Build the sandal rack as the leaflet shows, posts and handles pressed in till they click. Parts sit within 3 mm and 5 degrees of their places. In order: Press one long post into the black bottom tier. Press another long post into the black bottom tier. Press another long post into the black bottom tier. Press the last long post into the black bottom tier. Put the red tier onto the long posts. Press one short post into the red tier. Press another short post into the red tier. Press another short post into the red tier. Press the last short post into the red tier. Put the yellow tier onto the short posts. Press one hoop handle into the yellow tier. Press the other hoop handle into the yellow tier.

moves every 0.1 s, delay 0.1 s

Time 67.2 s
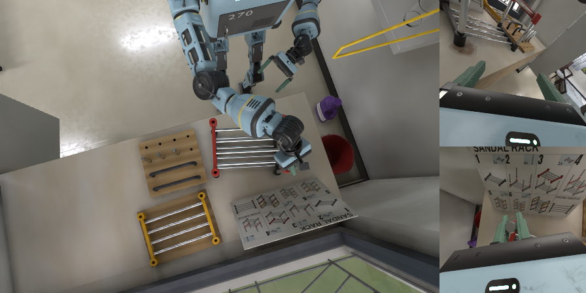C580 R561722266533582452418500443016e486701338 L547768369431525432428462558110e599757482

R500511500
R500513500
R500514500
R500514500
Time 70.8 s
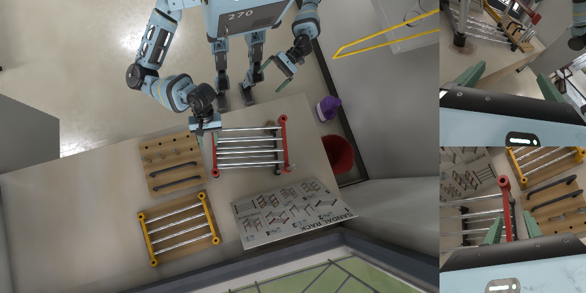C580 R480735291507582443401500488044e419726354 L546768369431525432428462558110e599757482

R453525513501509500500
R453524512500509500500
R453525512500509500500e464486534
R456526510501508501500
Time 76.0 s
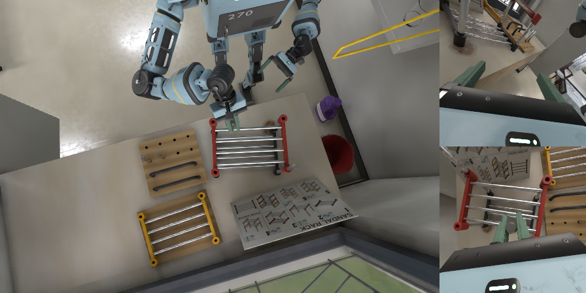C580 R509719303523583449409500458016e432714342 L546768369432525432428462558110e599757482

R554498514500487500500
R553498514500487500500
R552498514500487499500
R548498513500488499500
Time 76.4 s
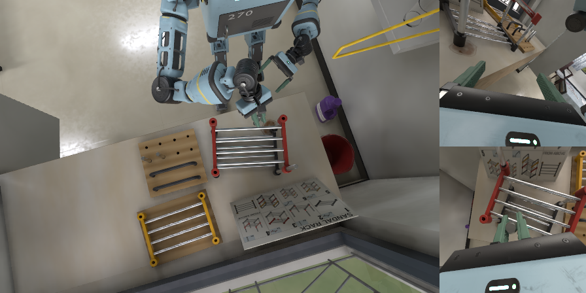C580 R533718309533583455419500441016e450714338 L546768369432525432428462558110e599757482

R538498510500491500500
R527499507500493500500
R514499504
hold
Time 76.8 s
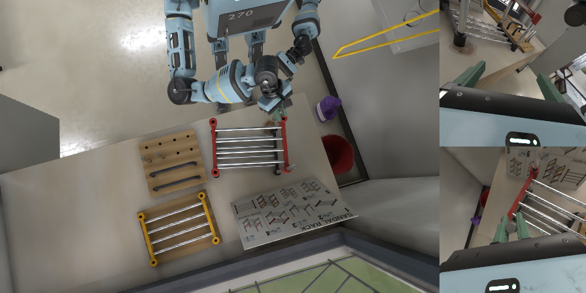C580 R550718314539583460429500430016e463713337 L546768369432525432428462558110e599757482

hold
hold
R508503502
R517507503
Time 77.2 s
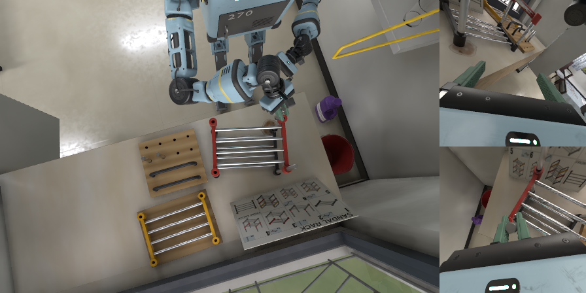C580 R551718315540583460429500429016e465713337 L546768369431525432428462558110e599757482

R519508504
R516508504
R510509502e506500501
R504509500
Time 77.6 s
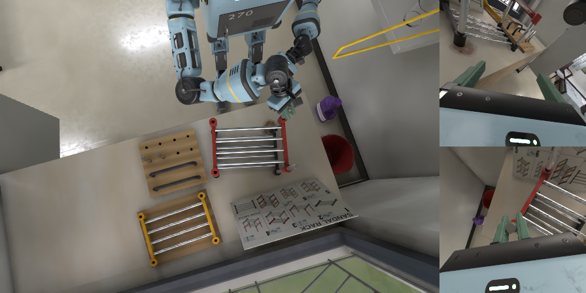C580 R558721316540583461429500429016e469714338 L547768369431525432428462558110e599757482

R500509500
R500511500
R500512500
R500514500
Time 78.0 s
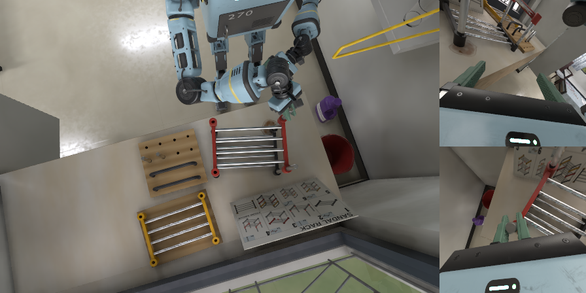C580 R559725316540583461429500429016e469715338 L546768369431525432428462558110e599757482

R500514501
R500519500
R500520500501500501500
hold
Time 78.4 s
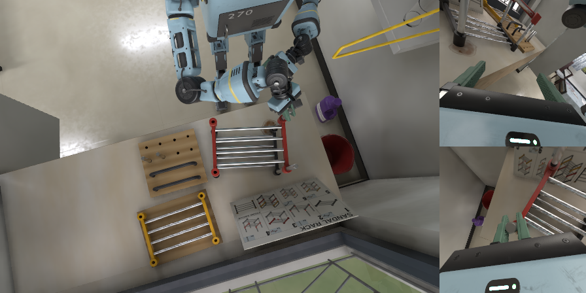C580 R559727316541582460430500429017e468716339 L546768370432525432428462558110e599757482

hold
hold
R499511500
R499503500502500502527
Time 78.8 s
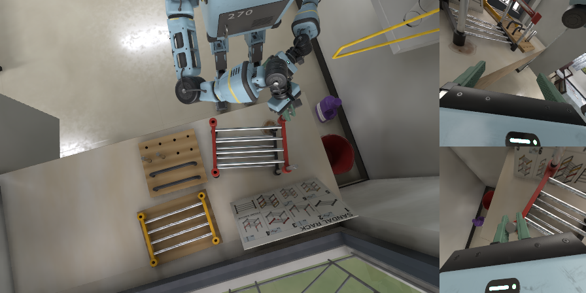C580 R559727317541582459430500429016e468717339 L546768370431525432428462558110e599757483

R499501501
hold
hold
R500497500
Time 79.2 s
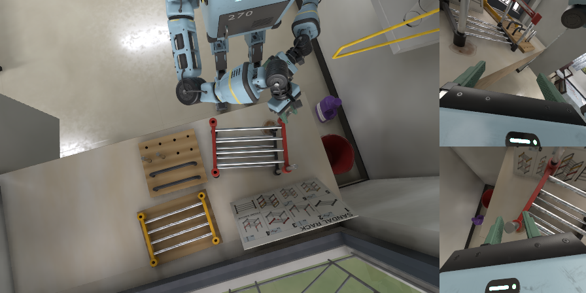C580 R559727317540583461430500429043e469716339 L546768369431525432428462558110e599757482

R498489502
R495478504
R491465507
R486457508500501500500e496470489
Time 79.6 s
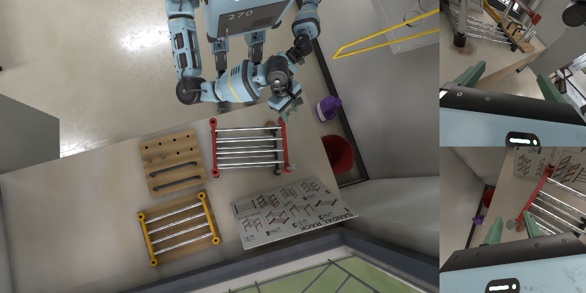C580 R558722318540583461430500429043e469714338 L546768369431525432428462558110e599757482

R476459506500503500500e481459486
R465468502500505500500e465456488
R456486498500507500500e455472495
R450503494500508500500e453494502
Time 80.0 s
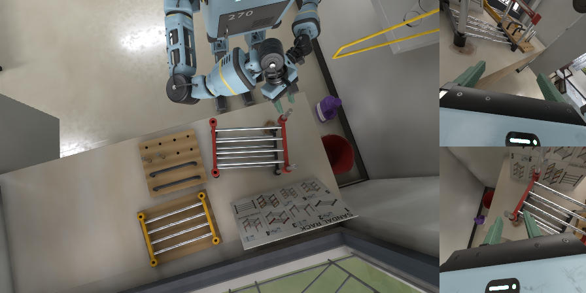C580 R548705320538583459427500432043e461698333 L547768369431525432428462558110e599757482

R450516491501508500500e454510507
R452521489501509500500e455515511
R453523489500509501500
R453524489500509501500
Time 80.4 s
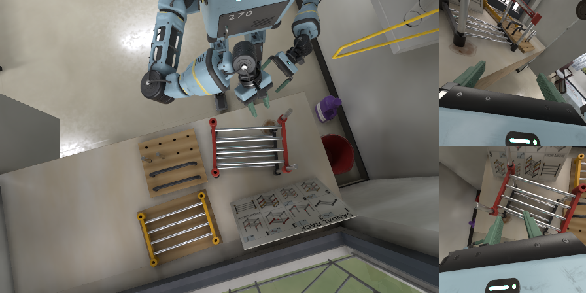C580 R526709316533583454418501442043e441700335 L546768369431525432428462558110e599757482

R453525489500509500500
R453524489500508500500
R452524489500508500500
R453524489500509500500
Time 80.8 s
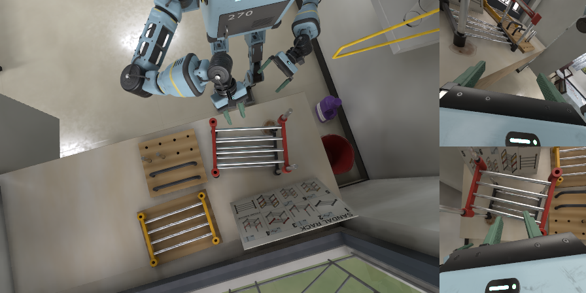C580 R506720311526583450412500453043e421705343 L546768369431525432428462558110e599757482

R453524489500509500500
R453524490500509500500
R452524490500509500500
R453524490500509500500
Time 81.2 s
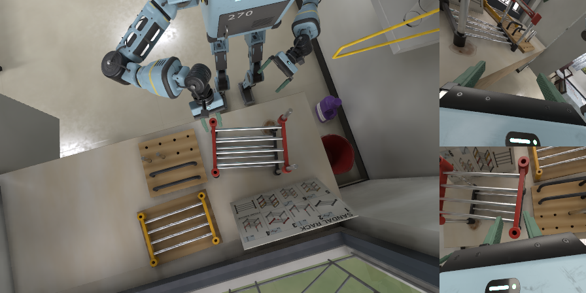C580 R485730306520582447406500466043e403706356 L546768369431525432428462558110e599757482

R453524489500509500500
R453523489500509500500
R452524490500509500500
R452524490499509500500
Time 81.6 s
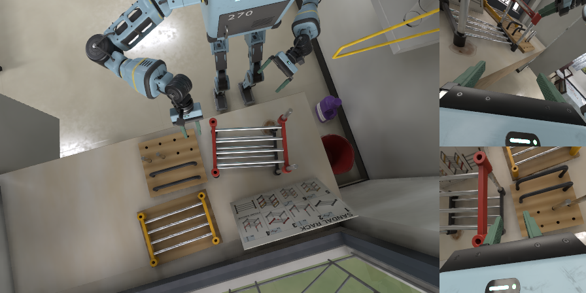C580 R464740301513582445402500478043e391703369 L546768369431525432428462558110e599757482

R452524490499509500500
R452524490500509500500
R454523490500508500500
R457521491500508500500
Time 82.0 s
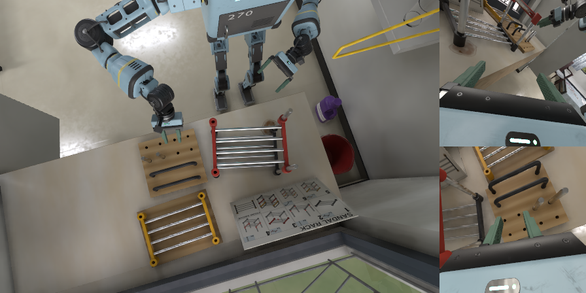C580 R443751296505582443400500492043e384697379 L546768369431525432428462558110e599757482

R466517493500506500500
R477512495500504500500
R488506498
R496502499500501501500
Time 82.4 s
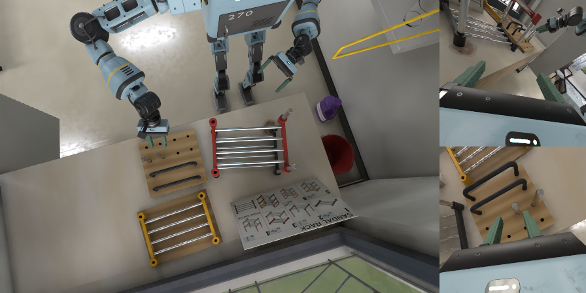C580 R428758292500582443400501500043e382694383 L546768369431525432428462558110e599757482

hold
hold
R500506495
R500514490
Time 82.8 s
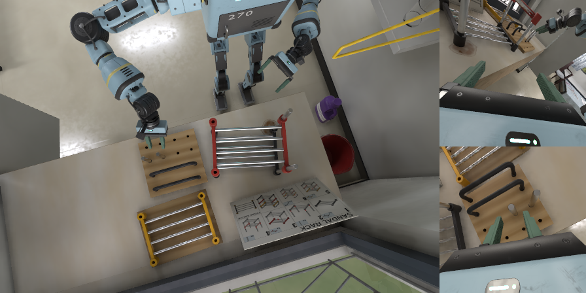C580 R427759292499582442400500501043e382695382 L546768369431525432428462558110e599757482

R500520486
R500522484
R500521485
R500519486
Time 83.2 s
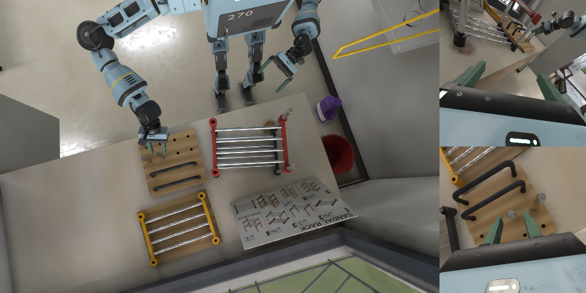C580 R427766286499582443400500501043e385701379 L546768369431525432428462558110e599757482

R500517488e508510491
R500514490
R500507494
hold
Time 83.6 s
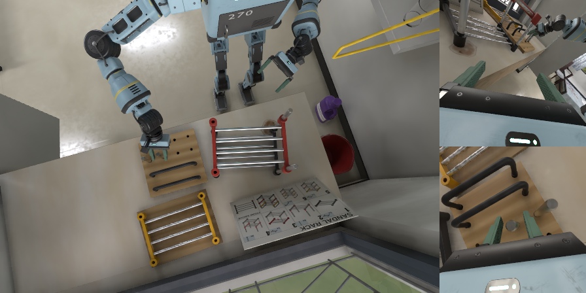C580 R427774281499582442400500501043e389706375 L546768369432525432428462558110e599757482

hold
R500499501500500500460
R500500500500500500460
R500500500500500500460
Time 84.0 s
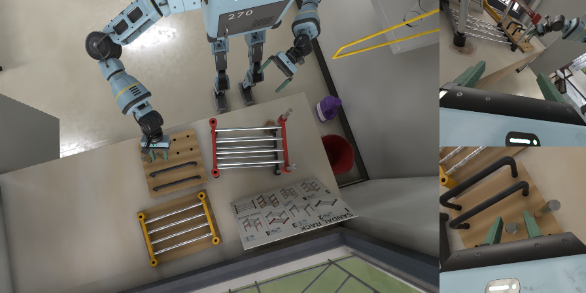C580 R427774281499582443400500501041e389707375 L546768370431525432428462558110e599757482

hold
hold
hold
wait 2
R500488500
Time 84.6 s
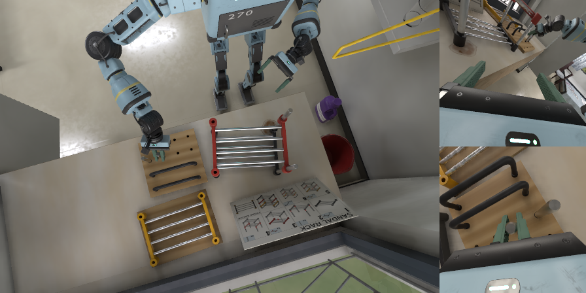C580 R427774281499582443400500501017e389707375 L546768369431525432428462558110e599757482

R502474499
R509463497500499500500
R519458494500498500500
R530459490500497500500
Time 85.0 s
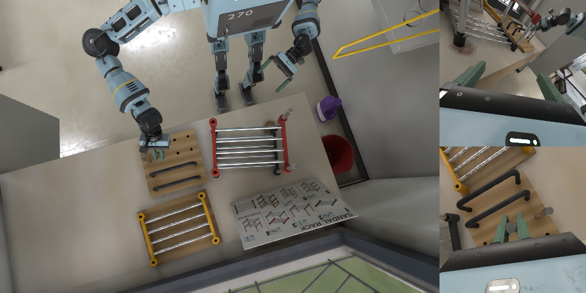C580 R430762280500582442400500500017e388703375 L546768370431525432428462558110e599757482

R539463488500496500500
R541466487500495500500
R542466487500495500500
R542466487500495500500
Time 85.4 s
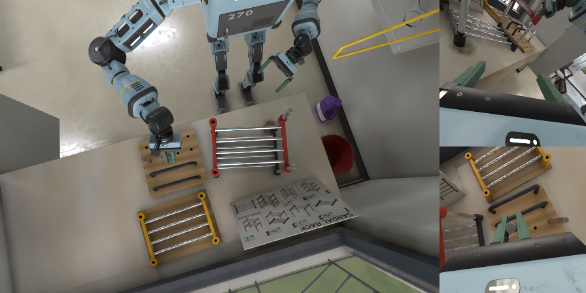C580 R446746275503582443400500494017e394705367 L546768369432525432428462558110e599757482

R541466487500495500500
R541466487500495500500e526496471
R541466487499495500500e528493471
R540467488499495500500e530493473
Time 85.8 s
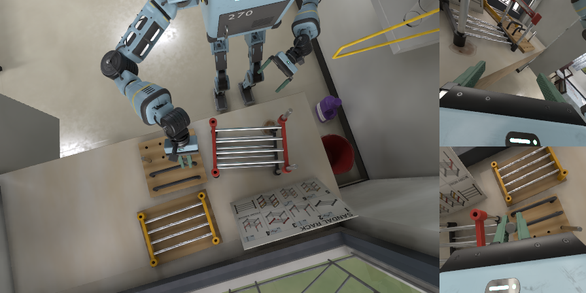C580 R465731270508582443401500487017e405706354 L546768370431525432428462558110e599757483

R538469489500496500500e530491476
R530476491500497500500
R521483493500497500500
R510491497
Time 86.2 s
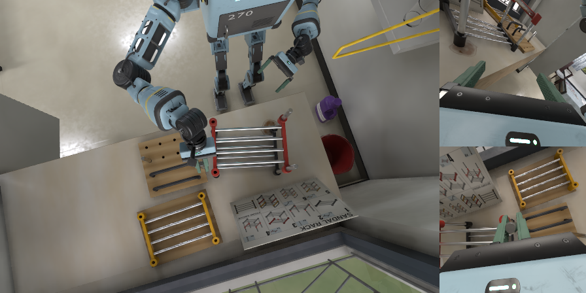C580 R480719266511582444402500481017e418702344 L547768369432525432428462558110e599757482

hold
hold
hold
R508503496
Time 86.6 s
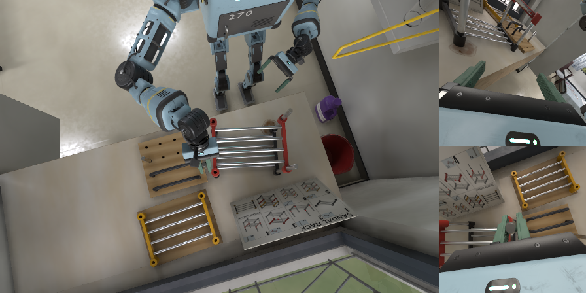C580 R481718265512582444402500480017e420701343 L546768369431525432428462558110e599757482

R516505492
R520507491
R517507492
R510508495
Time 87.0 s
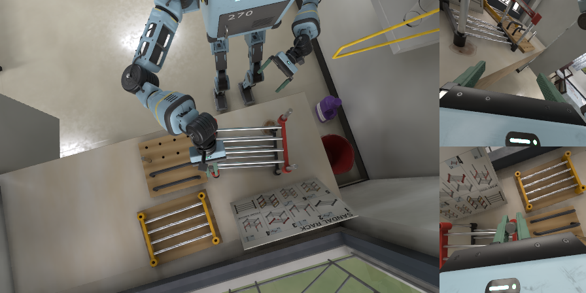C580 R488720262512582444402500480017e425702340 L546768369431525432428462558110e599757482

R504508498
R501511500500500499500
R501512500
R500512500
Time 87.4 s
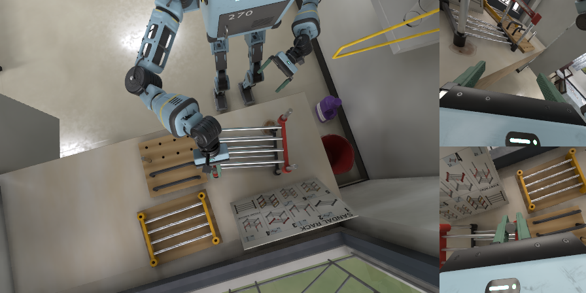C580 R490724261512582444402501480017e428704340 L546768369431525432428462558110e599757482

R500513500
R500514500
R500518500
R500519500
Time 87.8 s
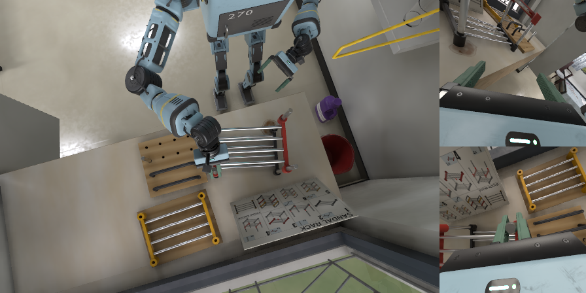C580 R490726262512581442402501480017e427705341 L546768370431525432428462558110e599757482

R500519500
hold
hold
R500510500
R500502500502500500527
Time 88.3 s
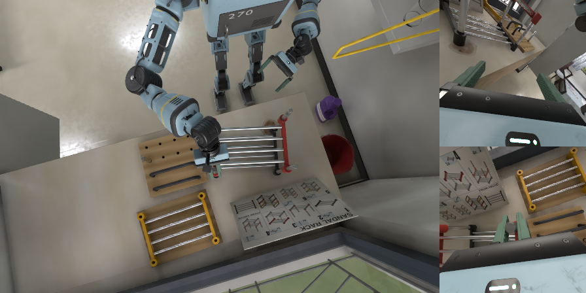C580 R490727261512581442402500480017e427706340 L546768370431525432428462558110e599757483

R500501500
R500497499500500500500
hold
R500498501
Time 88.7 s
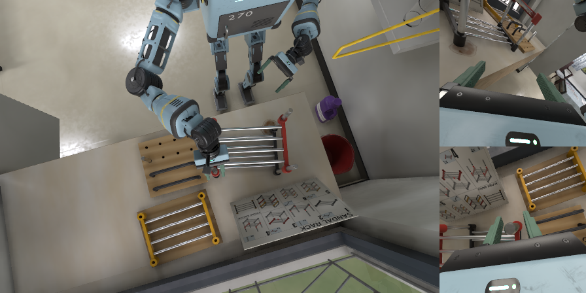C580 R490727261512582444402500480044e428706340 L546768369431525432428462558110e599757482

R499490503
R498478507
R496465511e495483498
R493458514500501500500e493479499
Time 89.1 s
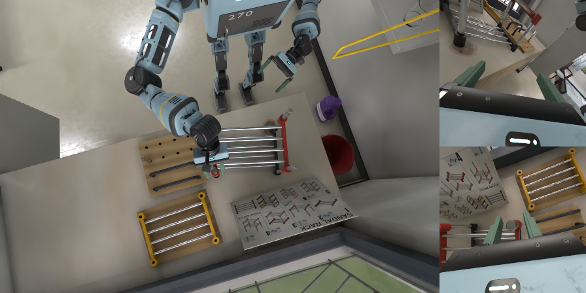C580 R489722263512582444402500480044e427703340 L546768369431525432428462558110e599757482

R481462518500503500500
R470475520501506500500
R461499518501508500500
R457519515501508500500
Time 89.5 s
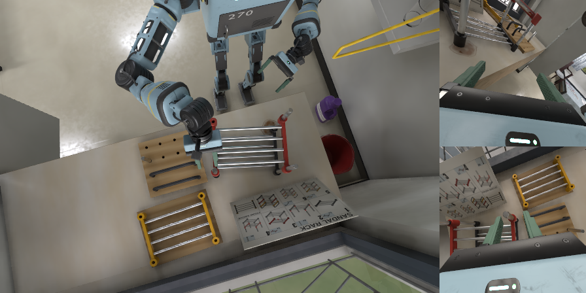C580 R479706271509582443401501486044e417697344 L546768369431525432428462558110e599757482

R457531512501508500500
R459533509501509500500
R460534509501509500500
R460535510501508500500
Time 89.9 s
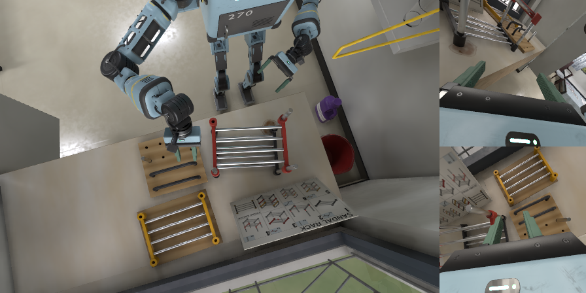C580 R463717275502582443400501497044e406701352 L546768369431525432428462558110e599757482

R460535510501508500500
R459535510500508500500e476496528
R460535510500508500500e478494527
R460535510501509500500e481494525
